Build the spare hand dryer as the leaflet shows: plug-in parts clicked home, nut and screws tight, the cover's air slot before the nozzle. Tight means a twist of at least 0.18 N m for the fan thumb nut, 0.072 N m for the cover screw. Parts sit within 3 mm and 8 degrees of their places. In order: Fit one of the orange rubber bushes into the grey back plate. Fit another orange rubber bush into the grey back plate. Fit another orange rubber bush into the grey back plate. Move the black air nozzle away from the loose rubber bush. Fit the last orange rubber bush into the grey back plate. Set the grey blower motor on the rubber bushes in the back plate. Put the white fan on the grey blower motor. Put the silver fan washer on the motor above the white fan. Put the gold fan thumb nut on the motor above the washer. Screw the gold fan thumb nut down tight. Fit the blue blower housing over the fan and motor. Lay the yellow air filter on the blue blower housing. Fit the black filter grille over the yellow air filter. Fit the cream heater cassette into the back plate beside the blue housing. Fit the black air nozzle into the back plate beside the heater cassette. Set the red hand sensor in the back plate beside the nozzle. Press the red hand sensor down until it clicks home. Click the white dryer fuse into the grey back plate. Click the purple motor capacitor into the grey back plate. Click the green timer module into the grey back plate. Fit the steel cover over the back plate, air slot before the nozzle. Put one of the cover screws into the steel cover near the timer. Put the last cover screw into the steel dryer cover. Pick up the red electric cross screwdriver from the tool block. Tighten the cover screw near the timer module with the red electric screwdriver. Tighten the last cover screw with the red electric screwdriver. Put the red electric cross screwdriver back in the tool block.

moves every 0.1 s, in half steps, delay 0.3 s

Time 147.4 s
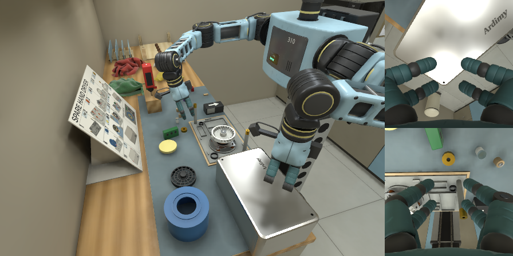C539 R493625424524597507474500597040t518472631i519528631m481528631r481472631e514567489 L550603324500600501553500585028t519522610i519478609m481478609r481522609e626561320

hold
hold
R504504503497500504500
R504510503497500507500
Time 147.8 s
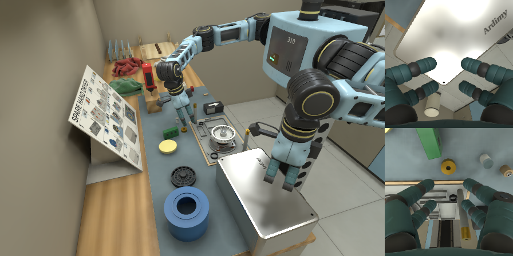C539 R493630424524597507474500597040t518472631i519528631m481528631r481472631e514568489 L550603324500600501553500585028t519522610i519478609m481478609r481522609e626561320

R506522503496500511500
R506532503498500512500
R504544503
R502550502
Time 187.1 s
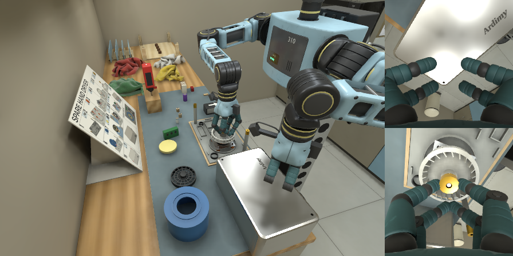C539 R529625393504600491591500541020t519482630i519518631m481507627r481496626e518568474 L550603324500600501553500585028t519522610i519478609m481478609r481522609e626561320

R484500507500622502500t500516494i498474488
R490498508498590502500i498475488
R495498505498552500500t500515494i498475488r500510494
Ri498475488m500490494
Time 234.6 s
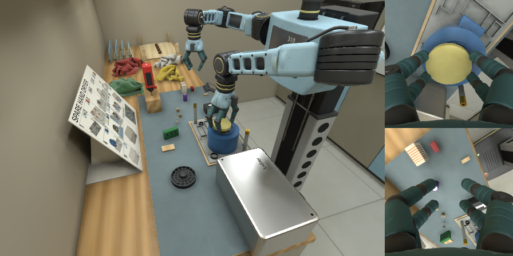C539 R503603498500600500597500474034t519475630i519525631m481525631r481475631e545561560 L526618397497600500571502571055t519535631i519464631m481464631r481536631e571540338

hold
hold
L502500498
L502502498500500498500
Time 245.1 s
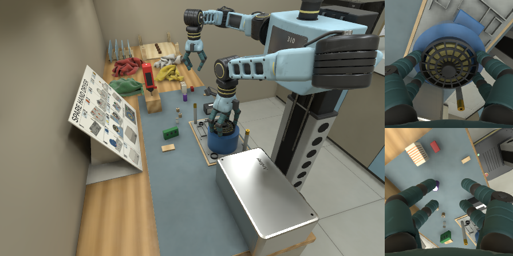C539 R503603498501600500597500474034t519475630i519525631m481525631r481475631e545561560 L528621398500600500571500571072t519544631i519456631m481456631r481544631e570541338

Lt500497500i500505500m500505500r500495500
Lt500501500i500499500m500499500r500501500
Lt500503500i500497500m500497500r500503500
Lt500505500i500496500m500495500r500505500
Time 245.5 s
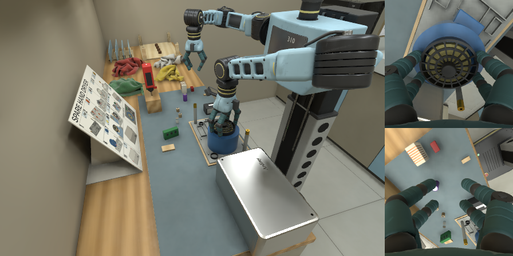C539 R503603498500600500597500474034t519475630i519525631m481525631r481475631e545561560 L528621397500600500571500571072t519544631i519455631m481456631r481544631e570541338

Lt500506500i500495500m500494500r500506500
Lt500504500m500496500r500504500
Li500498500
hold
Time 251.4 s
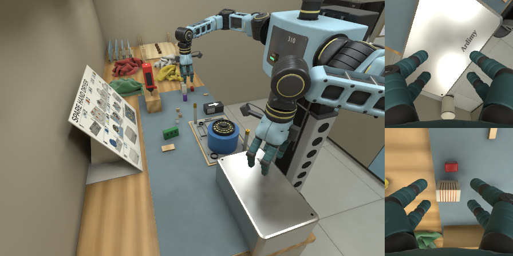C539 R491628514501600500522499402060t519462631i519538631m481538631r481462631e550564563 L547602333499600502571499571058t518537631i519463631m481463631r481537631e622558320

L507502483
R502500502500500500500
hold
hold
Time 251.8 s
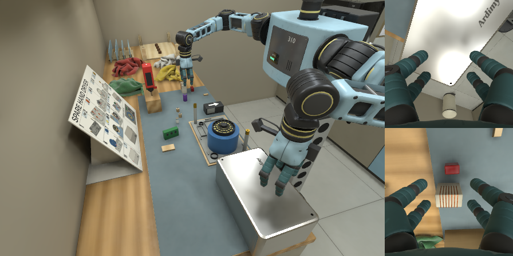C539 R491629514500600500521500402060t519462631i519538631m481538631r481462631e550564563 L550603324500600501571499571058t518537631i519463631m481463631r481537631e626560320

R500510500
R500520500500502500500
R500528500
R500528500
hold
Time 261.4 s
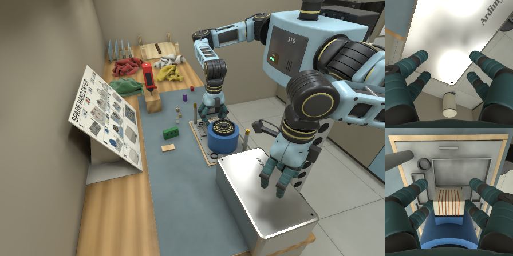C539 R520633425500600499596500526058t519463631i519537631m481529630r481471631e514575501 L550603323500600500571500571058t518537631i519463631m481463631r481537631e626561320

Rm500484495r500515495
Rm500486496r500514496
Rm500487497r500513497
Rm500489497r500512497
Rm500490498r500510498
Rm500491498r500509498
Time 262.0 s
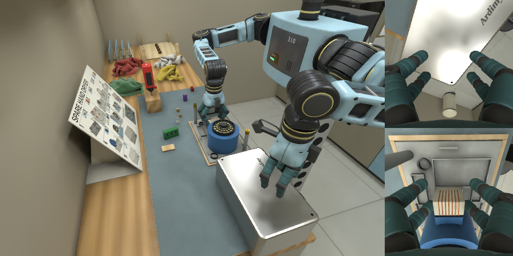C539 R520633425500600499596500526058t519463631i519537631m481530630r481470630e514575501 L550603323500600500571500571058t518537631i519463631m481463631r481537631e626561320

Rm500492499r500507499
Rm500494499r500506499
Rm500495500r500505500
Rm500496500r500504500
Rm500497500r500502500
Rm500499500r500501500
Rm500500501r500500501
Rm500501500r500499500
Rm500502500r500498500
Rm500502500r500497500
Rm500504500r500496500
Rm500504500r500496500
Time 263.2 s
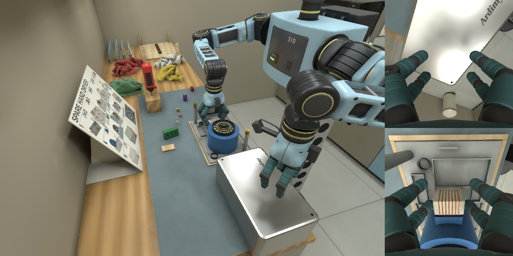C539 R520633425500600499596500526058t519463631i519537631m481532631r481469631e514575501 L550603323500600500571500571058t518537631i519463631m481463631r481537631e626561320

hold
R502494502m500502500r500498500
R502476502
R501456506t500494500i500506500m500507500r500493500
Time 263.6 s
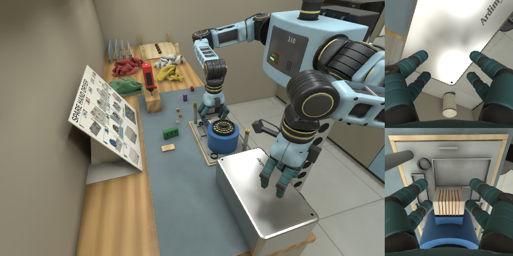C539 R520633425500600499596500526058t519463631i519537631m481535631r481465631e514575501 L550603323500600500571500571058t518537631i519463631m481463631r481537631e626561320

R503444519t500483500i500518500m500518500r500482500
R505444538t500480500i500521500m500521500r500479500
R507456558
R508472575502500500500
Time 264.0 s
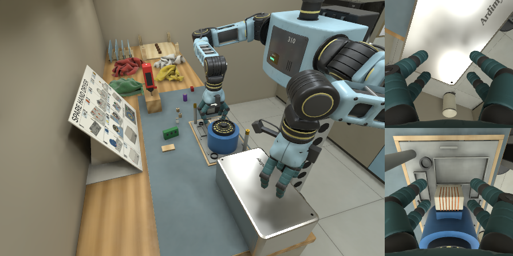C539 R520629425500600499596500526064t519459631i519540631m481540631r481460631e514574501 L550603323500600500571500571058t518537631i519463631m481463631r481537631e626561320

R509488583
R510500587i500501500
R510510587
R510518587e523498584
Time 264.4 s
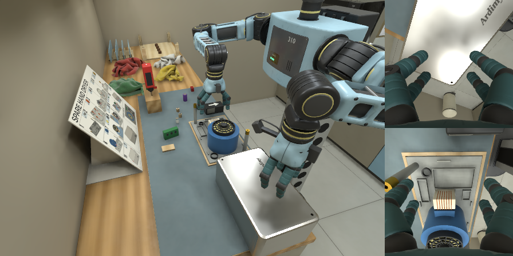C539 R521622433500600499596501526100t519442631i519558631m481558631r481442631e514570509 L550603323500600500571500571058t518537631i519463631m481463631r481537631e626561320

R511524583
R510528579
R510532569
R508534556
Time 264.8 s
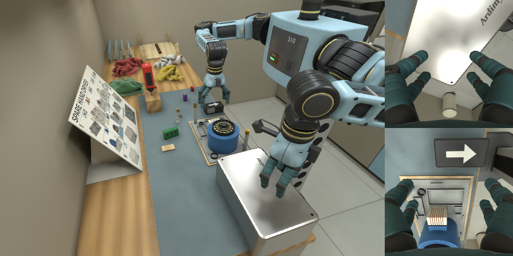C539 R523623447499600499596501526101t519442631i519559631m481558631r481442631e516570522 L550603323500600500571500571058t518537631i519463631m481463631r481537631e626561320

R505532538
R504528523
R502520511
hold
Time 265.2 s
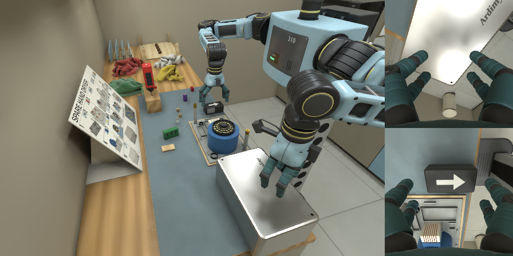C539 R524628458500600499596500526101t519442631i519559631m481558631r481442631e521571534 L550603323500600500571500571058t518537631i519463631m481463631r481537631e626560320

hold
hold
hold
R502510500502500500500
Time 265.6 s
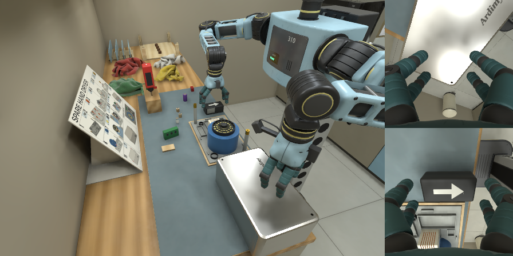C539 R524632459500600500596500526101t519442631i519559631m481558631r481442631e523572536 L550603323500600500571500571058t518537631i519463631m481463631r481537631e626560320

R500522500
R500530500
R502530500
hold
hold
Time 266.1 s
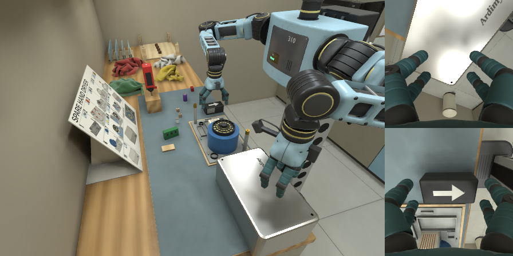C539 R524634459500600501596500526101t519442631i519559631m481558631r481442631e523573535 L550603323500600500571500571058t518537631i519463631m481463631r481537631e626560320

hold
Rt500505500i500495500m500495500r500505500
R502500502
Rt500505500i500495500m500495500r500505500
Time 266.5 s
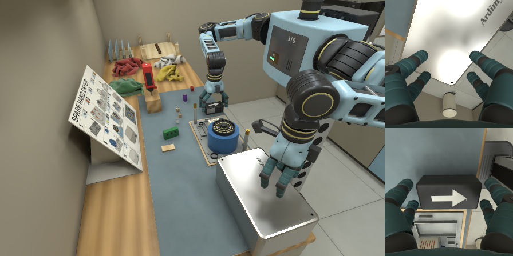C539 R524637459500600501596500526101t519442631i519559631m481558631r481442631e523574535 L550603323500600500571500571058t518537631i519463631m481463631r481537631e626560320

Rt500505500i500495500m500495500r500505500
Ri500495500m500495500r500505500
Rt500505501i500492501m500492501r500508501
Rt500517500i500473500m500473500r500526500
Rt500528498i500457495m500457495r500542495
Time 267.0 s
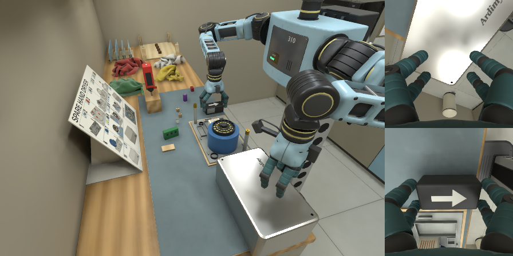C539 R524637459500600501596500526089t519448631i519553631m481553631r481447631e523575535 L550603323500600500571500571058t518537631i519463631m481463631r481537631e626560320

Ri500460495m500459495r500540495
Rt500522499i500465497m500464497r500535497
Rt500518500i500470499m500470499r500528499
Rt500515501i500475500m500475500r500523500
Rt500513501i500479500m500478500r500520500
Rt500512501i500481501m500480501r500519501
Ri500480501
R501488496t500514500i500478500m500478500r500521500
R501468486t500515501i500476500m500475500r500524500
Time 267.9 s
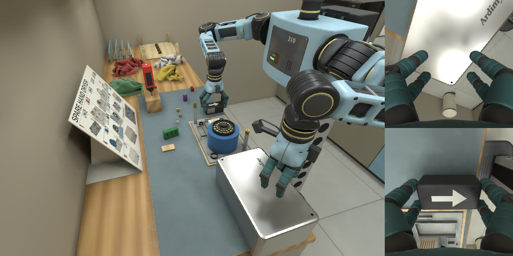C539 R524637459500600501596500526084t519450631i519551631m481551631r481450632e523575535 L550603323500600500571500571058t518537631i519463631m481463631r481537631e626560320

R499452459498500498500t500516500i500474499m500474499r500526499
R500450425495500495500r500525499
R501462394493500493500i500475500
R501476376493500493500t500515501i500476500m500475500r500524500e462498387
R501494384493500495500i500477500m500476500r500523500
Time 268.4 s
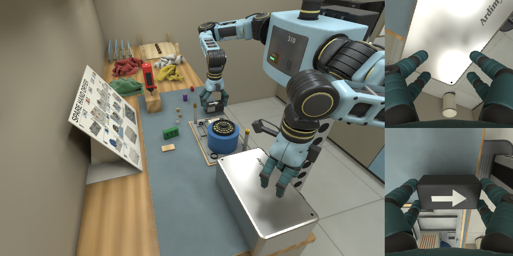C539 R524633457500600501596500526084t519450631i519551631m481550631r481450632e521574533 L550603323500600500571500571058t518537631i519463631m481463631r481537631e626560320

R502510411t500514501i500478500m500477500r500522500
R502518443494500499500i500477500
Rt500516501i500476500m500475500r500524500
Rt500516500i500475499m500474499r500525499
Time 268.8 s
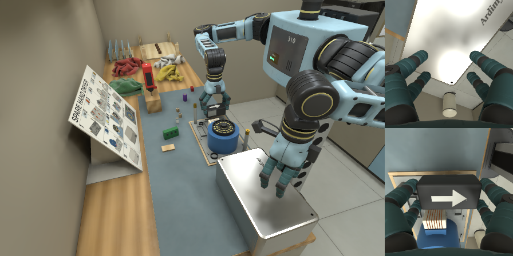C539 R524629439504600498596496526084t519450631i519550631m481550631r481450632e515573516 L550604323500600500571500571058t518537631i519463631m481463631r481537631e626561320

R502502500498500500500
Rt500517500i500474499m500473499r500526499
Rt500516500m500474499r500525499
Rt500515501i500476500m500475500r500524500
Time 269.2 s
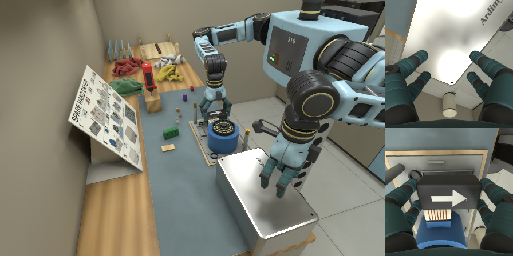C539 R524631431505600496596496526084t519450631i519550631m481550631r481450632e514575510 L550603323500600500571500571058t518537631i519463631m481463631r481537631e626561320

R502502502
R502506502498500500500i500477500m500477500r500522500
R502510502i500476500m500476500r500524500
R502510502t500517500i500474499m500474499r500525499
R499508504
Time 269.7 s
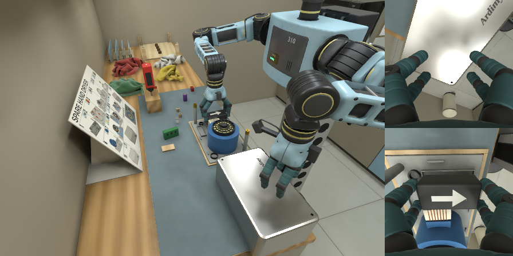C539 R524631431505600496596496526084t519450631i519550631m481550631r481450632e515575510 L550603323500600500571500571058t518537631i519463631m481463631r481537631e626561320

R497504506
R497504504502500502500
R500506502504500503500
R502508500505500505500t500515501i500476500m500475500r500524500
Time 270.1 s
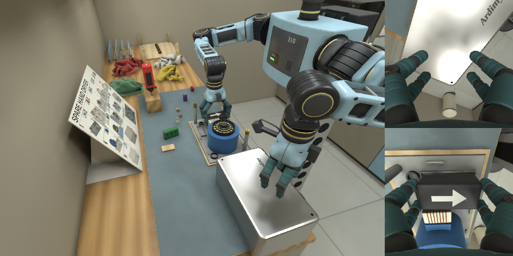C539 R523633431505600495596496526084t519450631i519550631m481550631r481450632e515576511 L550603323500600500571500571058t518537631i519463631m481463631r481537631e626561320

R504508499507500507500
R504508499507500507500
R504506499
R504504501504500503500t500517500i500473499m500472499r500526499
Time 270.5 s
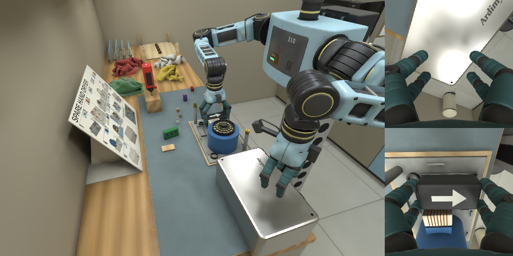C539 R523634431503600498596497526084t519450631i519550631m481550631r481450632e515576509 L550603323500600500571500571058t518537631i519463631m481463631r481537631e626561320

Rt500518500i500472499r500527499
R502502502
Ri500473499
R502502502500500500500t500517500m500473499r500526499
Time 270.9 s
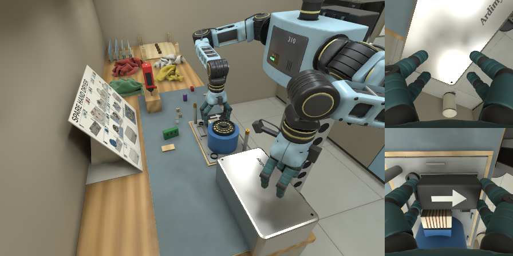C539 R524635431501600500596499526084t519450631i519550631m481550631r481450632e514576507 L550603323500600500571500571058t518537631i519463631m481463631r481537631e626561320

hold
Rt500508501i500487501m500487501r500513501
R502500502t500500501i500500501m500499500r500500501
Rt500498500i500502500m500502500r500498500
Rt500496500i500504500m500504500r500496500
Rt500494500i500505500m500505500r500495500
Rm500505500r500495500
Rm500502500r500497500
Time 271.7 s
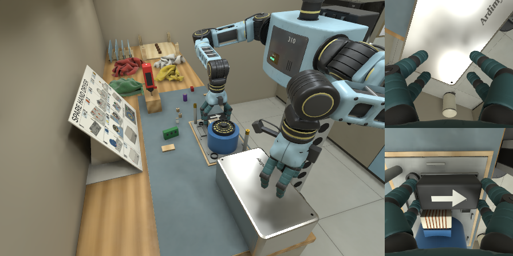C539 R524635431500600500596500526089t519448631i519553632m481553631r481448632e514576507 L550603323500600500571500571058t518537631i519463631m481463631r481537631e626561320

R502498502
hold
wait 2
R502476502
R501452504t500505500i500495500m500495500r500504500
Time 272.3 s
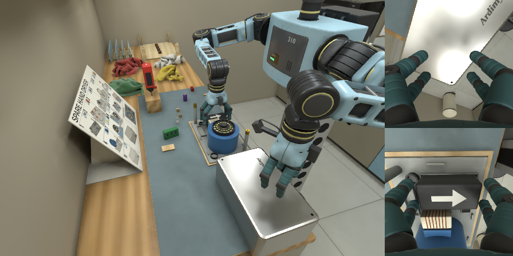C539 R524635431501600500596499526099t519442631i519558632m481557631r481443632e514576507 L550603323500600500571500571058t518537631i519463631m481463631r481537631e626561320

R498424512t500511500i500489500m500489500r500510500
R492412523498500502500t500511500m500489500
R484412540496500501500t500511499i500490499m500489499r500510499
R477420559494498501500t500511500i500490500m500489500r500510500
R471436578492498500500t500511500i500489500m500488500r500510500
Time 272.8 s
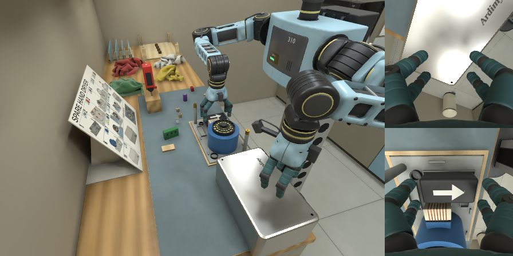C539 R524629431501600500596499526090t519447632i519553632m481553631r481446632e514573507 L550603323500600500571500571058t518537631i519463631m481463631r481537631e626561320

R467452591489498502500t500512500i500488500m500488500r500511500
R465468601489500502500t500512500i500488500m500488500r500511500
R464482605489500502500t500512500i500488500m500488500r500511500
R464492607489500502500t500505500i500488500m500493500r500512500
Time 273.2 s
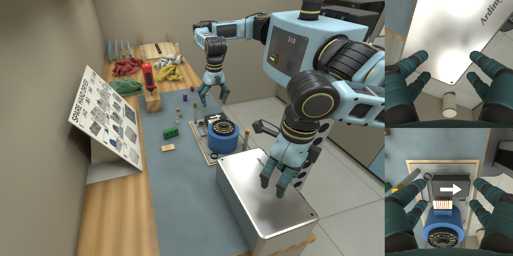C539 R520616439500600497596501527063t519462631i519541631m481539631r481458632e515568517 L550603323500600500571500571058t518537631i519463631m481463631r481537631e626561320

R464502607489498502500t500505500i500494500m500495500r500506500
R466508608489498504500i500495500m500496500r500506500
R468514608489498504500t500504499i500495499m500495499r500505499
R470518606487500504500t500508498i500488497m500488497r500512497
